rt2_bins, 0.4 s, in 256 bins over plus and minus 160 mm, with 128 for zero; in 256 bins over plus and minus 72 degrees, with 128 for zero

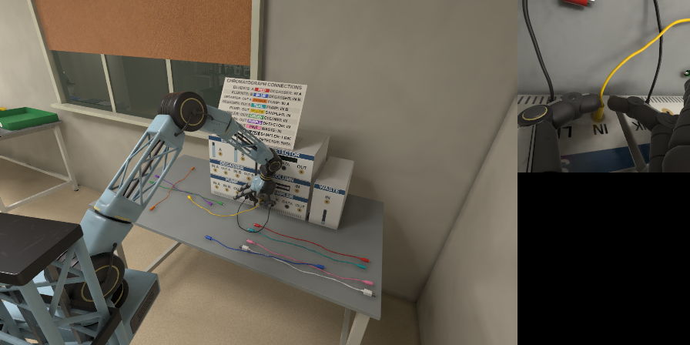R 740 -345 55, 21 19 -96, 12 97 21, 9, tips 0 -17 158, 30 117 163, 0 15 159, -30 118 163. Base. Camera -341 -492 774, 88 13 -45, 16 -99 4

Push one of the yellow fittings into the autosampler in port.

0 119 130 139 128 128 128 217 128 125 127 128 130 126 128 127 128 128 129 127 128 128 128
